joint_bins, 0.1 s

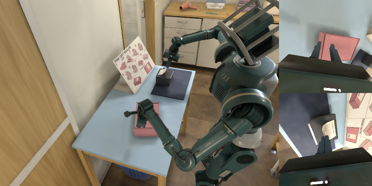R joints 37 88 -46 108 78 -68 -60, 418 -464 156, 27 -3 -96, 95 -15 27, 0. L joints 44 25 -41 97 49 -92 52, 523 104 133, 26 -27 -93, 8 -95 30, 30. Torso joints 456. Base. Camera 317 850 1019, 19 -74 -65, -98 -20 -6

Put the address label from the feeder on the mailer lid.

133 124 132 125 129 119 126 0 128 128 128 128 128 128 128 70 128 128 128 128
